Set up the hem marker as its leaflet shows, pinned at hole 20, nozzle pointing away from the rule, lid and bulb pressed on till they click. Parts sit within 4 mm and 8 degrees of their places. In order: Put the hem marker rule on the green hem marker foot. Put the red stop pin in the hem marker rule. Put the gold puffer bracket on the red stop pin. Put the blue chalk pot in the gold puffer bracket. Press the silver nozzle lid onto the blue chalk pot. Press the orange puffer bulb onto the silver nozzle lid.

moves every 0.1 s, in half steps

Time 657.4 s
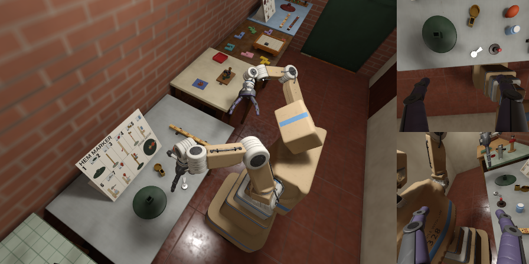C552 R584694432483539409416542534126t500426646i500574647e659680505 L506713345500600500554500584126t500575646i500426647e566649340

R502502498 L502502498
R502498498 L502500498
R502492498e496494499 L502494498e494494497
R502484498e496486499 L504486499e494486499
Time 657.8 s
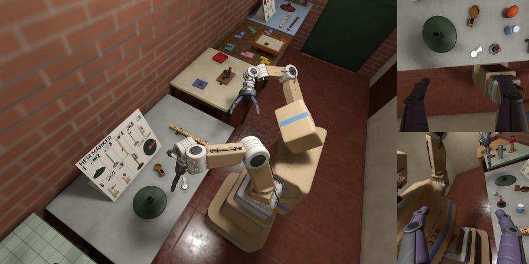C552 R584693432483539409416542534126t500426646i500574647e658680505 L506712345500600500554500584126t500575646i500426647e566648340

R502478498e496478498 L504476499e492480499
R504472499e496470498 L502470498e493474495
R504462499e498462498 L502464498e493466493
R502456498e497458496 L502458498e493462491
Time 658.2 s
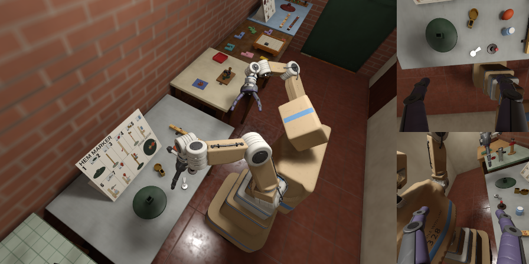C552 R584685432483539409416542534126t500426646i500574647e659674505 L507704345500600500554500584126t500575646i500426647e565642340

R502450498e495456495 L502452498e492460487
R502446498e495452493 L504448499e492458483
R502452498e497454494 L504452499e492460485
R502458498e497456496 L502456498e493460489
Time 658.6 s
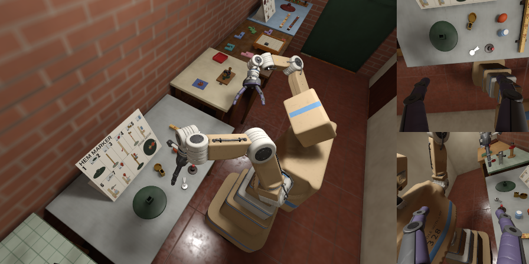C552 R584674432483539409416542534126t500426646i500574647e659664504 L507693345500600500554500584126t500575646i500426647e564633337

R502460498e496456498 L502460498e493460495
R502456498e497456496 L502458498e493460493
R502456498e497456496 L502458498e493460491
R502456498e497454496 L504458499e495460491
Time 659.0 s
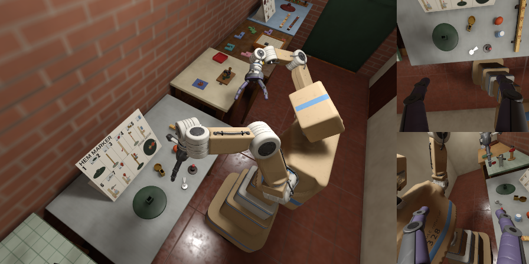C552 R584664432483539409416542534126t500426646i500574647e658655504 L506683345500600500554500584126t500575646i500426647e564624336

R502458500e497456496 L504460499e495460495
R502460500e496458498 L502462498e495462495
R502458498e497456496 L502460498e493460491
R502458498e497456496 L504460499e495460493
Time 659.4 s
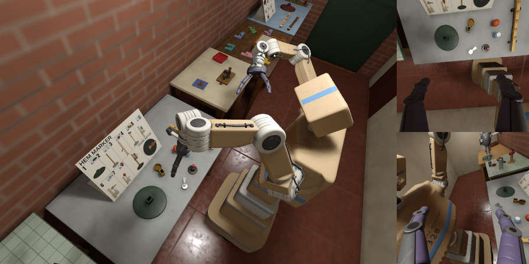C552 R584655432483539409416542534126t500426646i500574647e659645503 L506674345500600500554500584126t500575646i500426647e563615336

R502462498e496458498 L504462499e494462497
R502460498e496458498 L504460499e495462495
R502456498e497454496 L502458498e493460491
R502460498e496456498 L502462498e495460495
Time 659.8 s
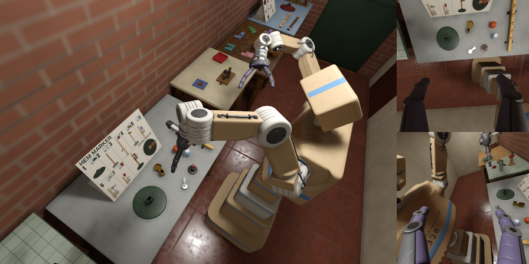C552 R584646432483539409416542534126t500426646i500574647e659636503 L506665345500600500554500584126t500575646i500426647e563606335

R502462498e496458498 L504462499e494462497
R502458500e496456498 L504458499e495460495
R502460500e496456498 L502460496e495460493
R502456498e496454498 L502458498e495458491
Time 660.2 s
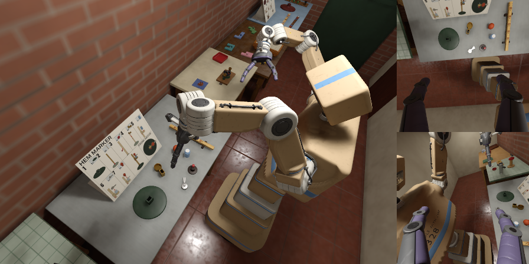C552 R584637432483539409416542534126t500426646i500574647e659627503 L506655345500600500554500584126t500575646i500426647e562597335

R502456498e496456498 L504458499e493460493
R502456498e496456498 L504458499e493460495
R502458498e496454498 L504460499e494458497
R502458498e496456498 L504462499e494460497
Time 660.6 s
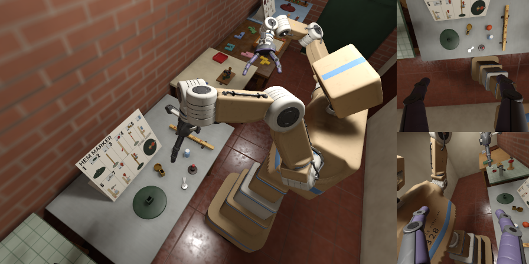C552 R584627432483539409416542534126t500426646i500574647e658617503 L506646345500600500554500584126t500575646i500426647e562587335

R504458499e496456498 L504460499e493462493
R502456498e496456498 L504458497e493460493
R502462498e496458499 L504464497e494462499
R502468498e496460499 L504470499e497462508
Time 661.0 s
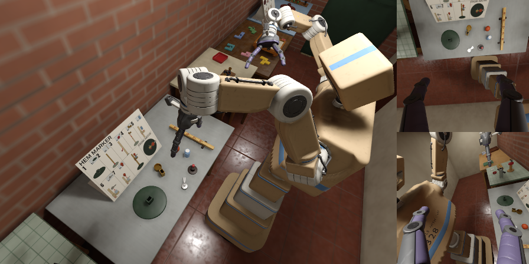C552 R584618432483539409416542534126t500426646i500574647e658608503 L506637345500600500554500584126t500575646i500426647e561579335

R504476499e498466500 L504478499e499468510
R504486499e496480499 L504488499e498480504
R502492498 L504494497e497492496
hold
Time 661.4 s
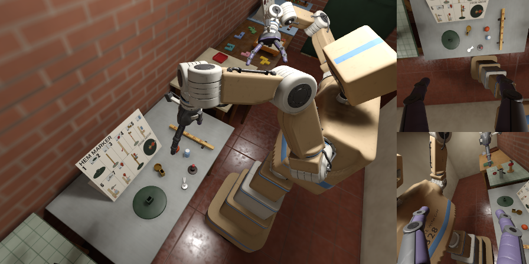C552 R584615432483539409416542534126t500426646i500574647e658604503 L506634345500600500554500584126t500575646i500426647e562573337

hold
L504502499
hold
hold
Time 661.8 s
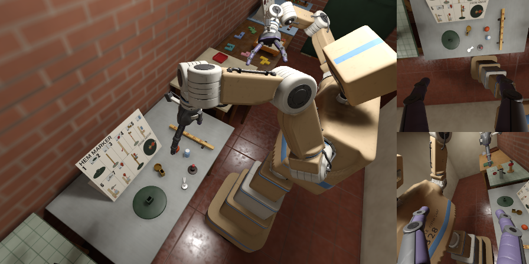C552 R584615432483539409416542534126t500426646i500574647e658604503 L506634345500600500554500584126t500575646i500426647e561573337

B502499497
B509496487
B518493474
B526489463
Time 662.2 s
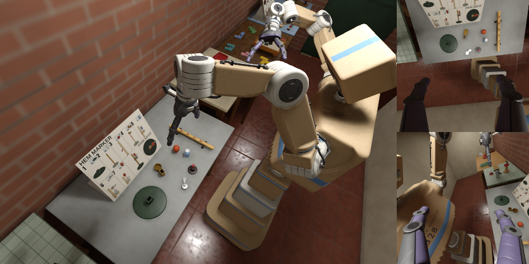C552 R584615439478539410418542538126t500426646i500574647e661604506 L502634356500600500559500581126t500575646i500426647e557574343

B531486456
B532486454
B531487457
B525489464
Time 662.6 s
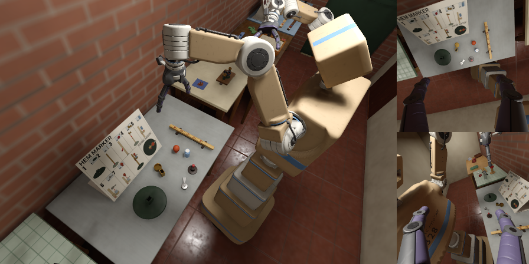C552 R584615460467538414423542548126t500426646i500574647e670604515 L492634388500600500569500573126t500575646i500426647e546574367

B518492474
B509496487
hold
hold
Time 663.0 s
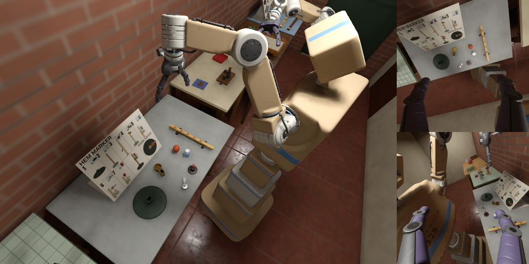C552 R585615465464539415425542551126t500426646i500574647e674604518 L491633396500600500571500570126t500575646i500426647e544573376

hold
hold
hold
hold
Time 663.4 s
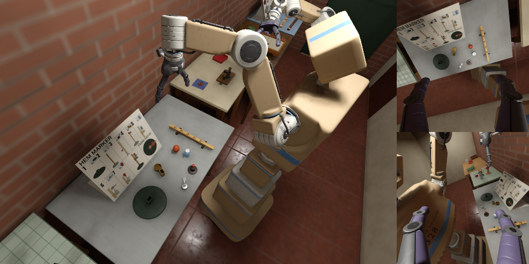C552 R585615465464539415425542551126t500426646i500574647e673604518 L491634396500600500571500570126t500575646i500426647e543573376

hold
hold
hold
L490506499493502507500t500496500i500505500
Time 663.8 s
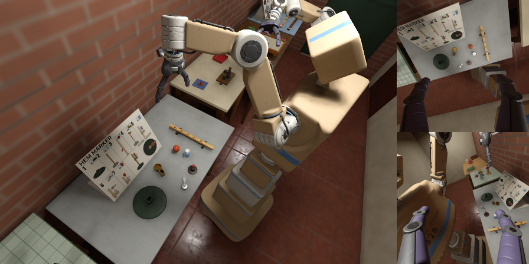C552 R585615465464539415425542551126t500426646i500574647e673604518 L491634396500600500571501570126t500574646i500426647e543573376

L474508501486504514500t500488500i500512500e503510527
L457512503479506522500t500488500i500512500e509514541
L445514503474506527500t500490500i500511500e511526560
L432516510467510534500t500493500i500511500
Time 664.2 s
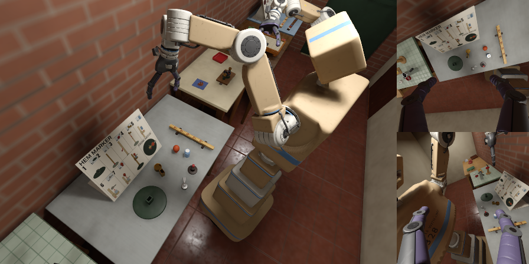C552 R585615465464539415425542551126t500426646i500574647e673604518 L479636396483597483572524565102t500560646i500441647e545577385

L419520518463516538500t500495500i500511500
L415524532461522539500t500495500i500511500
L416528540463526540500t500494500i500511500
L417532548465532538500t500493500i500511500
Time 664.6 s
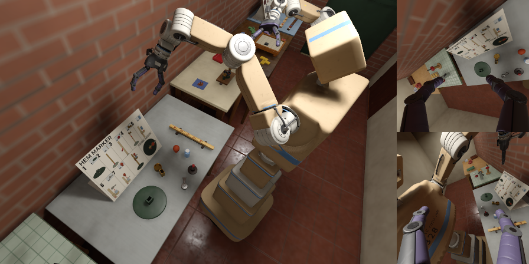C552 R585615465464539415425542551126t500426646i500574647e673604518 L460641403454581463570558542081t500553646i500455647e545592403

L419536550465534534500t500492500i500504500
L419544554465538534500t500492500i500505500
L421552554468540532500t500492500i500503500
L422558557468542532500t500501500i500506500
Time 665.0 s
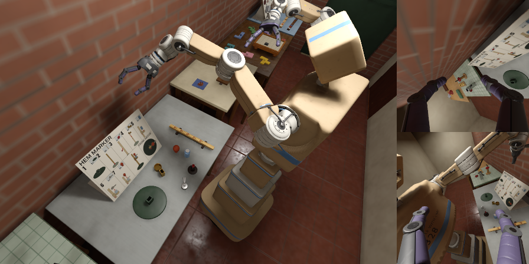C552 R585615465464539415425542551126t500426646i500574647e674604518 L442649414428559462561579507066t500543646i500460647e544612413

L427560551466542530500t500487498i500526494
L435560550466544528500t500495499i500508499
L445560550468544528500t500498500i500493501
L456558547468544528500
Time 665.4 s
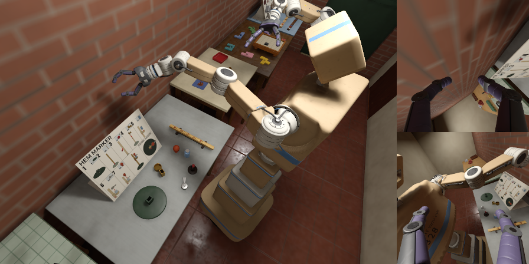C552 R585615465464539415425542551126t500426646i500574647e674604518 L428661426409535476541586471055t500538646i500467646e542634415

L462558544466544526500
L470552532466542526500i500496500
L475550525466542528500
L484544516464540528500
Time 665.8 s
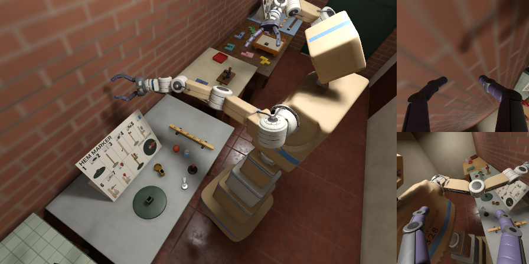C552 R585615465464539415425542551126t500426646i500574647e674604518 L421671434401514498512580442062t500539646i500461647e542654412

L490540513464538530500
L499536510462538529500
L507532507462538529500
L516528504462536529500
